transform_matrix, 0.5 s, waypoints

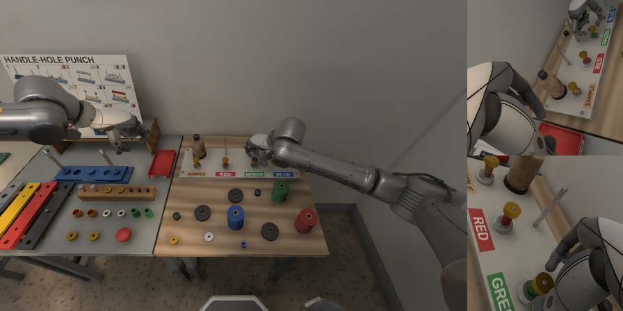R 635 -84 60, 0 0 -100, 76 66 0, 20, tips 15 25 122, 17 76 123, 7 46 77, -10 43 68. L 549 299 223, 0 0 -100, -70 71 0, 12, tips 16 -31 122, 18 -71 123, 7 -47 80, -11 -43 71. Base. Head 0 48. Camera 134 1 648, 67 0 -75, 0 -100 0
right matrix: -0.656 0.755 -0.004 0.635 0.755 0.656 -0.001 -0.084 0.002 -0.004 -1.000 0.060; gripper: 0.020; thumb: 0.015 0.025 0.122; index: 0.017 0.076 0.123; middle: 0.007 0.046 0.077; ring: -0.010 0.043 0.068
left matrix: -0.710 -0.704 -0.001 0.549 -0.704 0.710 -0.004 0.299 0.003 -0.003 -1.000 0.223; gripper: 0.012; thumb: 0.016 -0.031 0.122; index: 0.018 -0.071 0.123; middle: 0.007 -0.047 0.080; ring: -0.011 -0.043 0.071
base: 0.000 0.000 0.000
head: -0.002 0.837

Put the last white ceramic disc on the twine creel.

right matrix: -0.649 0.761 -0.005 0.636 0.761 0.649 -0.001 -0.085 0.002 -0.005 -1.000 0.099; gripper: 0.023; thumb: 0.015 0.023 0.122; index: 0.017 0.079 0.123; middle: 0.007 0.047 0.079; ring: -0.010 0.044 0.071
left matrix: -0.710 -0.704 -0.001 0.549 -0.704 0.710 -0.004 0.299 0.003 -0.002 -1.000 0.223; gripper: 0.013; middle: 0.006 -0.047 0.080
